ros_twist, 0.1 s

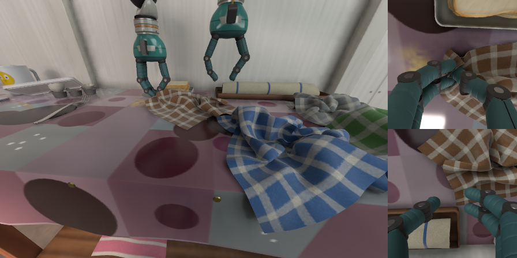R 586 -35 885, 0 -1 -100, 0 100 -1, 31, tips 0 -25 145, 12 24 146, -12 23 146. L 584 171 832, 0 0 -100, -2 -100 0, 0, tips 0 7 145, 12 -3 146, -12 -4 146. Base. Head 6 29. Camera 185 9 925, 87 9 -48, 10 -99 0

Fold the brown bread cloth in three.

right_twist: {linear: {x: 0.008, y: 0.122, z: -0.015}, angular: {x: 0.00, y: 0.00, z: 0.00}}
right_gripper: {position: 0.032}
right_thumb: {thumb_x: 0.000, thumb_y: 0.000, thumb_z: 0.000}
right_index: {index_x: 0.000, index_y: 0.000, index_z: 0.000}
right_middle: {middle_x: 0.000, middle_y: 0.000, middle_z: 0.000}
left_twist: {linear: {x: -0.017, y: 0.067, z: 0.005}, angular: {x: 0.00, y: 0.00, z: 0.00}}
left_gripper: {position: 0.000}
left_thumb: {thumb_x: 0.000, thumb_y: 0.000, thumb_z: 0.000}
left_index: {index_x: 0.000, index_y: 0.000, index_z: 0.000}
left_middle: {middle_x: 0.000, middle_y: 0.000, middle_z: 0.000}
cmd_vel: {linear: {x: 0.000, y: 0.000}, angular: {z: 0.00}}
head: {pan: 0.00, tilt: 0.00}
